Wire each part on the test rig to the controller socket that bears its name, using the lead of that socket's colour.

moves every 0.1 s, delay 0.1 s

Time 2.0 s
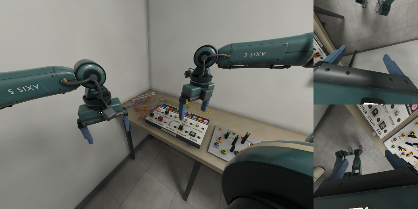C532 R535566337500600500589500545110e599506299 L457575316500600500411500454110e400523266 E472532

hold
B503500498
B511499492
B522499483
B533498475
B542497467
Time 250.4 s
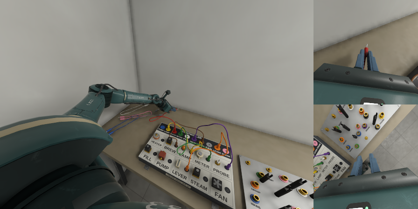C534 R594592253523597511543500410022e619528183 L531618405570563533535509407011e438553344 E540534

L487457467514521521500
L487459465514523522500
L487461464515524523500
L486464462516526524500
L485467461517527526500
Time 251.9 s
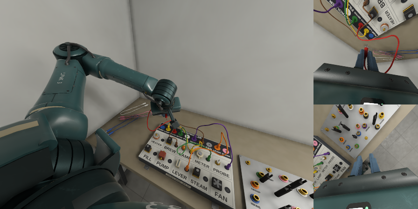C534 R594592253523597511543500410022e619529183 L508586347509583555401512499011e434520340 E540534

L496548495503504504500e516533512
L497548499501501501500e508535510
L498542500e504532507
L498533500
L499522500
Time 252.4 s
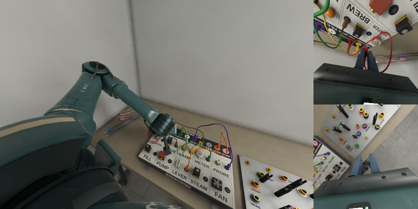C534 R594592253523597511543500410022e619529183 L506610344507581559400502509011e442536345 E540534

L500512500
hold
hold
L500500500
hold
hold
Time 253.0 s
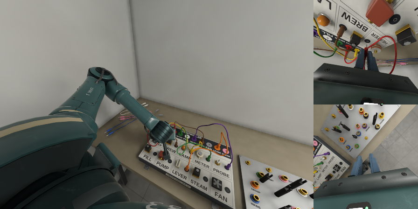C534 R594592253523597511543500410022e619529183 L506616344507581559400502509011e443539346 E540534

L500502500
L500503500
L500504500
L500505500
L500505500
L500505500
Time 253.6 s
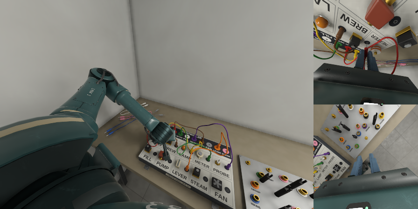C534 R594592253523597511543500410022e619529183 L506618344507581559400502509011e444540346 E540534

L500505500
L499505500
L499506500
L500506500
hold
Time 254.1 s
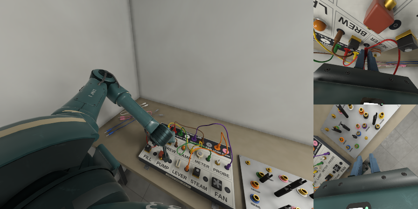C534 R594592253523597511543500410022e619529183 L506620344507581559400502509011e444542346 E540534

hold
hold
L500502500
L500504500
L500506500
L500507499
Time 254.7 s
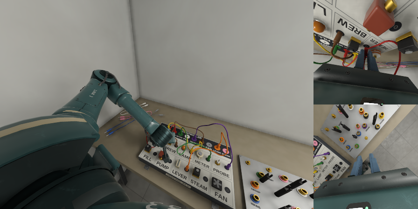C534 R594592253523597511543500410022e619529183 L506621344507581559400502509011e445542346 E540534

L500509499
L500510499
L500510499
L500510499
L499511499
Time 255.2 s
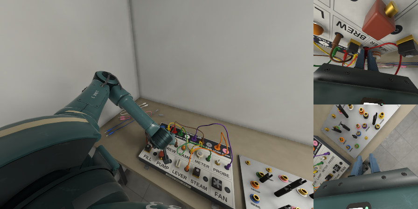C534 R594592253523597511543500410022e619529183 L506623344507579560400502508011e446544347 E540534

hold
hold
L500506499498501500500
L500501500500500500510
L500500500500500500506
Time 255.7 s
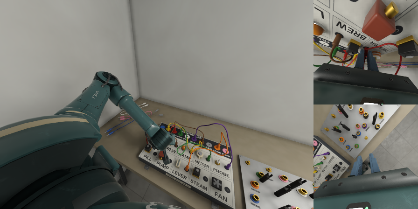C534 R594592253523597511543500410022e619529183 L506623344507579561400502509011e447544347 E540534

hold
hold
L500499500
L500496498
L499491495
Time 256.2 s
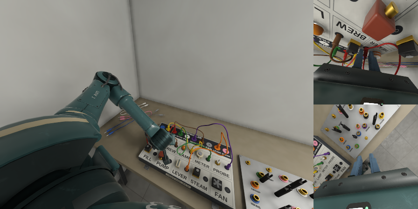C534 R594591253523597511543500410022e619529183 L506623343507579561400502509017e447544347 E540534

L499481491
L499472489499499500523
L497463495496497499500
L496457505491493498500
L494457518485487496500
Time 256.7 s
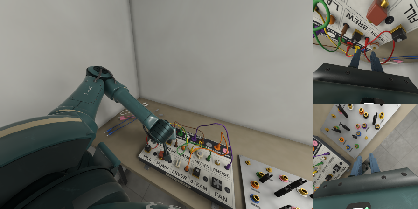C534 R594592253523597511543500410022e619529183 L504608340506581558400504505033e443538346 E540534

L493461529479482493500
L494466536475478489500
L494471539474476487500
L495478541475474485500e484500492
L496485541476472483500
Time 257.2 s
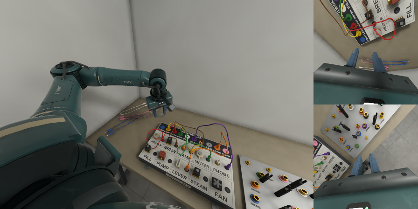C534 R594592253523597511543500410022e619529183 L502588358508597521408515464040e423533339 E540534

L497492541478470482500
L497498541480470481500
L498505542483469481500
L498511543486468480500
L498518544488467480500
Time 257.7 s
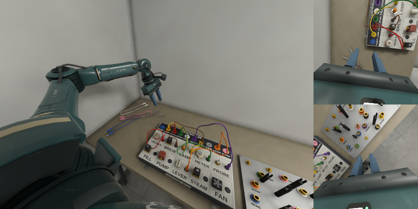C534 R594591253523597511543500410022e619529183 L500586381538592496451517415040e420537337 E540534

L498523545490465479500
L498530546493464479500
L497536547495463480500
L497542547497463481500e504514503
L496545544499465483500
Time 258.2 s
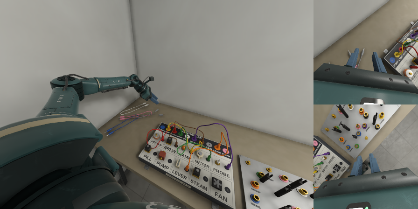C534 R594591253523597511543500410022e619529183 L499601406567571520520508402040e418544337 E540534

L494545535500471487500
L494542525500479490500
L496531514501488495500
L498519504
L499508500
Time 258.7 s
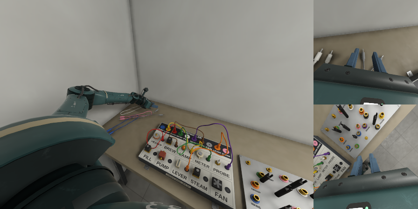C534 R594591253523597511543500410022e619528183 L496621421566559546558500418040e423555339 E540534

L500503499500500500500
hold
hold
hold
hold
L503505501500500500486
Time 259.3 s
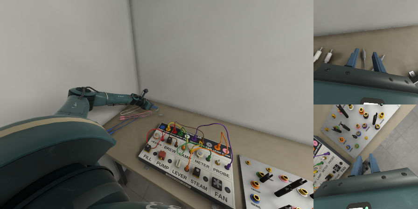C534 R594591253523597511543500410022e619528183 L496623421566559547558500419040e423556339 E540534

L505510502500501500500
L506515503
L505519503500501500500
L503518502
L501514501
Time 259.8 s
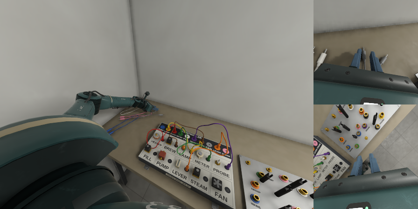C534 R594591253523597511543500410022e619528183 L498630422566559546557500418026e427561340 E540534

L500509500
L500506499
L500502500
hold
hold
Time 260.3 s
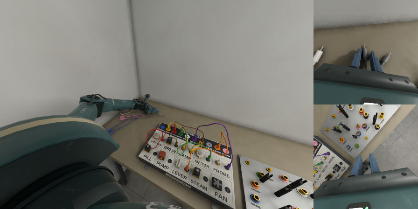C534 R594591253523597511543500410022e619529183 L498634422566559546557500418026e429565339 E540534

L500500500500500500474
hold
hold
hold
hold
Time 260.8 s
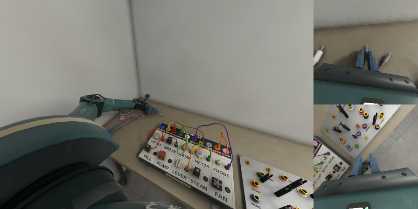C534 R594591253523597511543500410022e619529183 L498634422566559546557500418011e429565339 E540534

hold
L500499500
L500492500
L500484500
L500479500
L500481500
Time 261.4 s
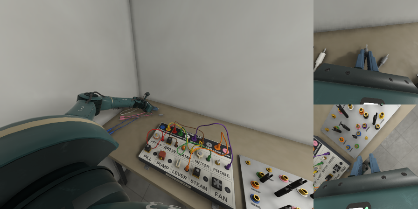C534 R594591253523597511543500410022e619529183 L498629422566559546557500418010e428562339 E540534

L499489500
L500496500
hold
hold
L499491498
L497481497
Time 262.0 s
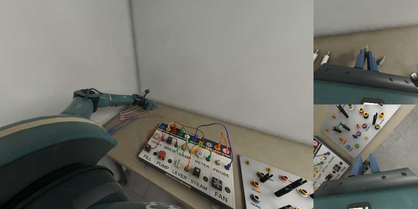C534 R594591253523597511543500410022e619528183 L498625422566559546557500418010e426559340 E540534

L493466495499501501500
L491454492498501502500
Re500500500 L489447490e479468490
L489445490498501502500
L490444491
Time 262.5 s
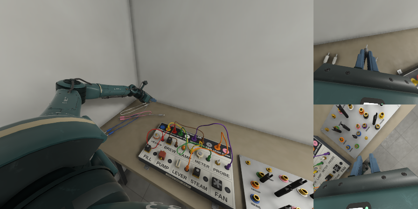C534 R594591253523597511543500410022e619529183 L494605419565561545557500417010e417546336 E540534

L490444491499501502500
L490444491499501502500
L490444491
L490444491498500501500
L490444492498501502500
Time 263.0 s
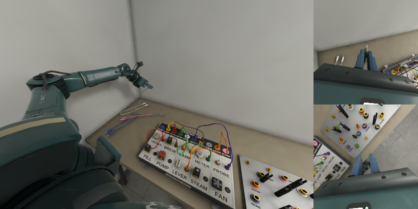C534 R594591253523597511543500410022e619529183 L488574414564564543555500417010e408540330 E540534

L490444492499501502500
L490445491499501502500
L490444491499501502500
L490444491499501502500e507480502
L490445491498500502500e509478502
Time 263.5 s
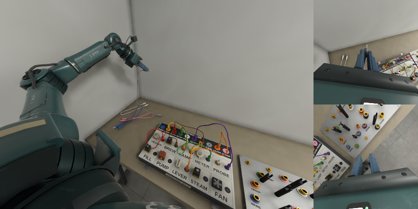C534 R594591253523597511543500410022e619529183 L483544409563567540554500416010e408536330 E540534

L489444490498500502500e513477505
L490448491e514476504
L491450492499501501500
L493462494
L496475496500501501500
